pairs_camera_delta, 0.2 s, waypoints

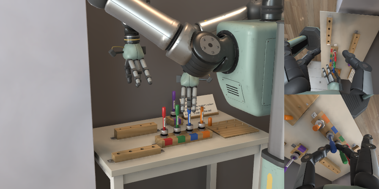R 205 48 1664, 1 98 17, -19 17 -97, 9, tips 0 -11 142, 23 88 141, 0 16 145, -23 82 144. L -34 -52 1489, 3 97 22, -41 -19 89, 59, tips 0 39 144, 23 -103 129, 0 -38 147, -23 -102 129. Base. Camera 647, -2 -96 -27

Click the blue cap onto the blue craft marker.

R: position x=+3 y=+12 z=+3 rotation rx=+0.0 ry=+0.2 rz=-0.6 grip=-9 thumb thumb_x=+0 thumb_y=+26 thumb_z=-15 index index_x=+0 index_y=+2 index_z=-1 middle middle_x=+0 middle_y=-46 middle_z=-30 ring ring_x=+0 ring_y=+0 ring_z=+0 | L: position x=-1 y=-1 z=+1 grip=+1 thumb thumb_x=+0 thumb_y=+0 thumb_z=+0 index index_x=+0 index_y=+0 index_z=+0 middle middle_x=+0 middle_y=-1 middle_z=+0 ring ring_x=+0 ring_y=+1 ring_z=+0 | base forward=+0 left=+0 turn_left=+0.0
